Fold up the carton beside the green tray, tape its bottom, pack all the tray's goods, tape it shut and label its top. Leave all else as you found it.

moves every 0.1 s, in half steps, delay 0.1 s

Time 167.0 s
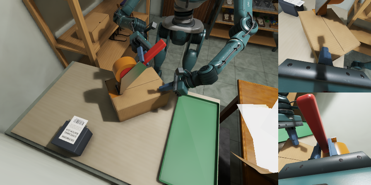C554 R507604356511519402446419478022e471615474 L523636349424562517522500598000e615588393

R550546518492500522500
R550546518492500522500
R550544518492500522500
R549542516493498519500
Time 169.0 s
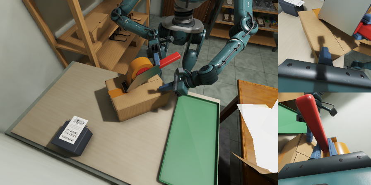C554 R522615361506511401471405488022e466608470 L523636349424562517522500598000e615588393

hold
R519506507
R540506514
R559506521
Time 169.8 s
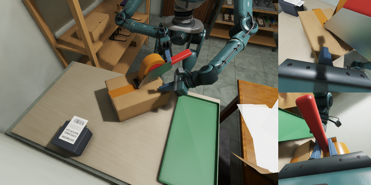C554 R539615369506510401471405489022e474615467 L523636349424562517522500598000e615588393

R567504526e541520486
R568504525e545522488
R568504525e547524488
R567504526e548524490
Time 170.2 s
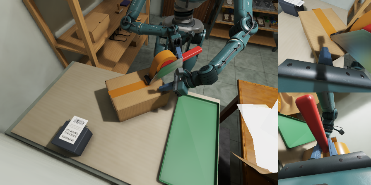C554 R553615375506510401471405489022e483619464 L523636349424562517522500598000e615588393

R564504525e549522492
R554504520
R540504514
R533504510
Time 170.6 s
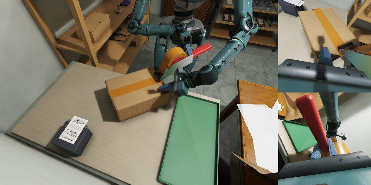C554 R564615380506510401471405488022e492623463 L523636349424562517522500598000e615588393

R530504509
R520504506
hold
hold
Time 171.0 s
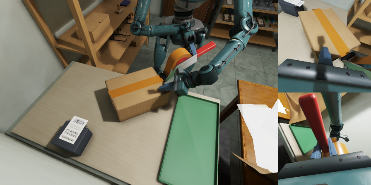C554 R568616381507513401468406486022e496624463 L523636349424562517522500598000e615588393

hold
hold
hold
R498498497
R497498495
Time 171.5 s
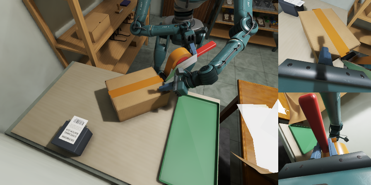C554 R568616381507512401468406486022e496624463 L523636349424562517522500598000e615588393

hold
hold
hold
R492504495499500503500
R486508493
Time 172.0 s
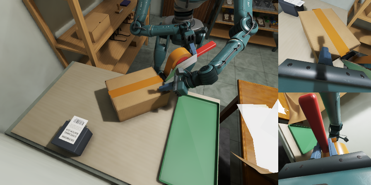C554 R568616381507512401468406486022e495624463 L523636349424562517522500598000e615588393

R486508493
hold
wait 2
R490504492
R490508492
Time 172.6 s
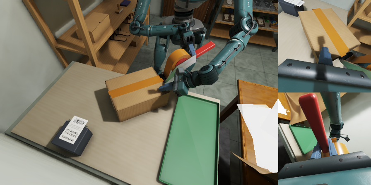C554 R567617381508513401467407485022e494624463 L523636349424562517522500598000e615588393

R488518493
R488530493
R487542492
R490550492
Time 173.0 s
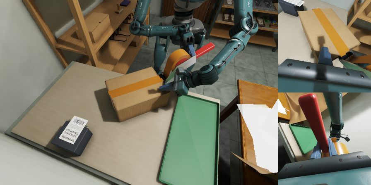C554 R567619381508510401470405488022e494625465 L523636349424562517522500598000e615588393

R491538494
R495516496
hold
hold
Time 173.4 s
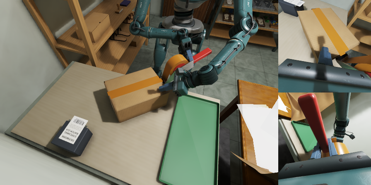C554 R567625380508512401468406486022e495626466 L523636349424562517522500598000e615588393

hold
R503498501
R511494502
R519490507
R522482508 L507518500
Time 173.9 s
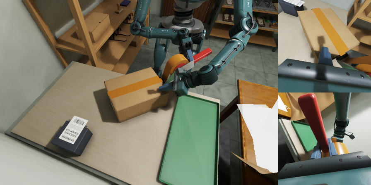C554 R568625381507512401468406486022e497626466 L523636349424562517522500598000e615588393

R518438505e515492479 L517482496e522480490
R509392503e514482462 L531440492e547462481
R489374505498502501500e506476458 L554412484
R463388509502506499500e494476468 L580420479
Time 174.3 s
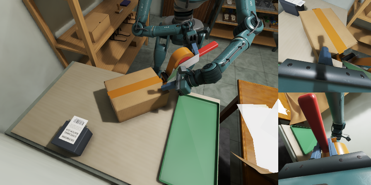C554 R571609382507513401468406486022e499624460 L527629347425564517522500598000e624583390

R417426508504512495500e462482496 L591426475
R378466507507516493500e431488523 L588430478499502498500
R361488509509518492500e416488540 L576434503498502489500
R359488510509518492500e415482545 L561438532496502479500
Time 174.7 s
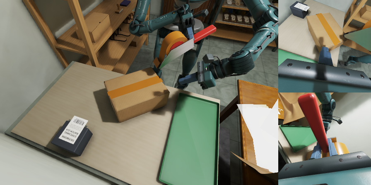C554 R552597384499518402462409484022e487621463 L546613343426565517522500597000e639575389

R362488511509518492500e416476550 L539452568492502465500
R359490510510520493500e418472553 L515470593488502453500
R359490510508520495500e423466557 L499480608490502447500
R360492512508520490500e426462562 L493484603490500452500
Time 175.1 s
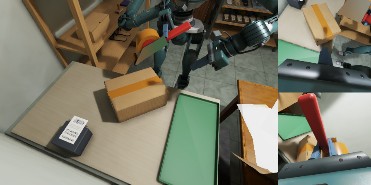C554 R522594386487526404453413482022e470615474 L553604358447584512523500597000e646561389

R365498516508526468500e441470567 L495490565492500469500
R371504517508534442500e457480566 L499496524
R376512518507540422500
R380516521507544412500 L500502500
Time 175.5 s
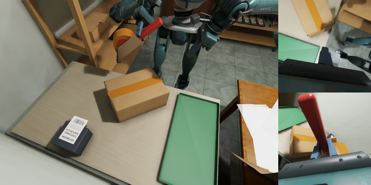C554 R494595390479539410426434489022e460610488 L552602369464593508523501597000e644556389

R379516523506548410500
R379514523505554411500
R382516524507560415500
R387518523508564416500
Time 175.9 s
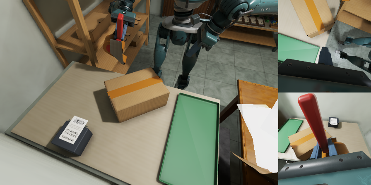C554 R469599394481557420402496520022e460611496 L552602369463593508524500597000e644556389

R402520521504566419500
R419520514500568419500
R440520510495570422500
R454520506492574424500
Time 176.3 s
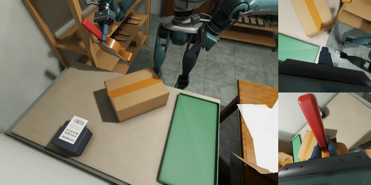C554 R449604398485570431437547562022e465616491 L552602369463593509524500597000e644556389

R463520505491578427500
R467520505490578426500
R469522503490578426500
R471522502490578426500
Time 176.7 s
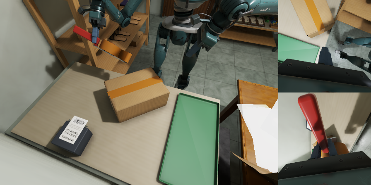C554 R441609399486574434510568573022e474621482 L552602369463593509524500597000e644556389

R471522502491578427500
R469520503490580430500
R470520505490580430500
R470520505492580429500
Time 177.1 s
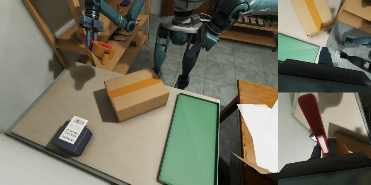C554 R434614399487576437578548541022e482623471 L552602369463593509524500597000e644556389

R471520502491580427500
R473520503491576434500
R485512503493548459500
hold
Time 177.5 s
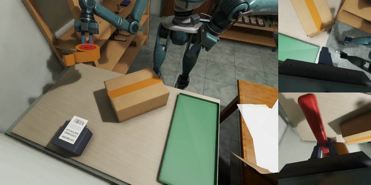C554 R428619400490579439599503488022e487620462 L552602369463593509524500597000e644556389

hold
R500494500
R500496500497500499500 B501500500
B507497503
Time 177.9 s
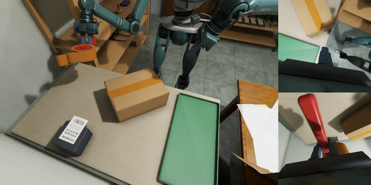C554 R428619400490579439599501486022e487620461 L552602369463593509524500597000e644556389

B519492508
L499502498502500499500 B534486514
R497502495499500498500 B546481519
B553478522
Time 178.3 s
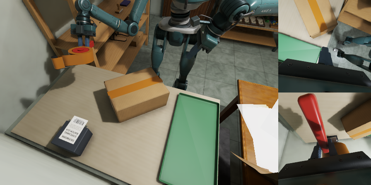C554 R424618388492579439599501488022e479620448 L549602361463593508521500598000e639556381

L499500498 B555477523
B553478522
B548480520
B538484516
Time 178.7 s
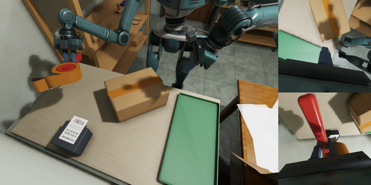C554 R415619359497579439600500495022e467620423 L542602340463593506514500599000e630556367

B525490511
B511496505
hold
hold
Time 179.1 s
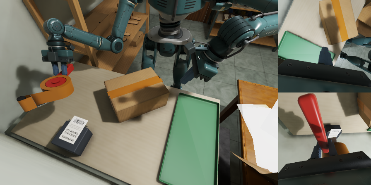C554 R413619347498579439600500498022e464620415 L539603331463593505512499599000e628556362

hold
hold
hold
hold
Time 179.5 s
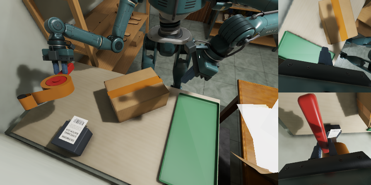C554 R413619348498579439600500497022e464620416 L540602332463593505512500599000e628556363

R466526522506504498500 L463516519
R431556540515508497500 L427534538
R411574550521510496500 L407544548
R414570551522510498500 L407542548e431510485
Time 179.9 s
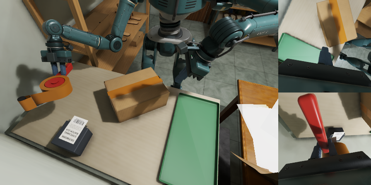C554 R404627353497584445600500494022e458619419 L530607337463593505512500599000e619559360

R420566549521510499500 L411540546
R420568549519510500500 L411540546
R426576543518508498500 L411542546
R440584536515508497500 L417538544
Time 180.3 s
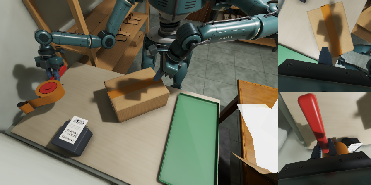C554 R386642363495592461599500487022e448615423 L511616347463593505512500599000e603562358

R465592520 L448522526498498501500
R488594508 L482508509
R498576501498500501500
R502550499501500502533
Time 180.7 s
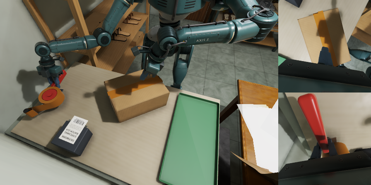C554 R380662367495594466599499484022e446615425 L501620351463593504511500599000e597564358

R502522499
R503506501
hold
hold
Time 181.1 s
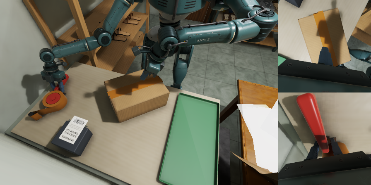C554 R380667367494594467599500484048e446615425 L502620351463593504511500599000e597564358

hold
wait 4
R501502502
R500502504
hold
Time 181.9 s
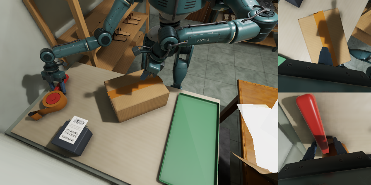C554 R380667367494594467599500484055e447616425 L502620351463593504511500599000e597564358

hold
hold
R506450513e501510513
R511406521497496502500 Le497490499
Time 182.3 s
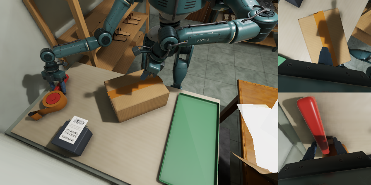C554 R380664368495594467599500484055e447616426 L501620351463593504511500599000e597564358

R523404499480476510500
R535432466465452520475
R545450440459440529500
R546452432455438534500 L500500500
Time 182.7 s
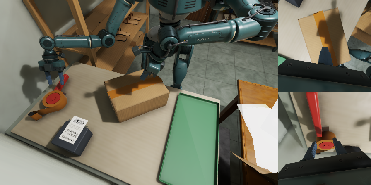C554 R387647363495584447599513511044e451621430 L502620351463593504511500599000e597563358

R550454430453440538500
R551458431453444542500
R551470431453450549500
R551484436454454554500
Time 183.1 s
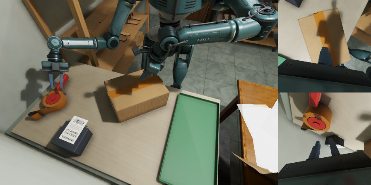C554 R397639348500561420578550538030e458626432 L502620352463593504511500599000e597562358

R552494437455456555500
R554500439454458558500
R555502441455466563500
R554504444453474564500
